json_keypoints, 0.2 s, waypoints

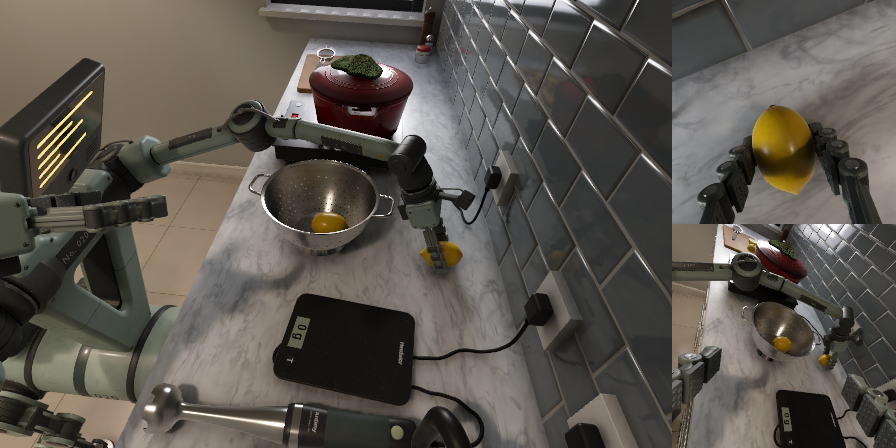R 373 -146 312, 44 79 -42, 89 -33 31, 116. L 822 90 27, 44 -7 -90, -17 -99 0, 53. Camera 636 -454 599, -5 73 -69, 99 10 3
{"right": {"points": [320.4, -241.5, 362.5, 312.7, -123.8, 290.9, 433.8, -168.5, 333.5]}, "left": {"points": [769.0, 98.2, 134.8, 815.4, 53.5, 27.2, 827.7, 125.8, 27.4]}}

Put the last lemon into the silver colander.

{"right": {"points": [320.6, -241.5, 362.4, 312.8, -123.8, 290.9, 434.0, -168.5, 333.5]}, "left": {"points": [767.7, 97.9, 145.8, 814.4, 55.3, 38.2, 826.0, 123.3, 38.4]}}
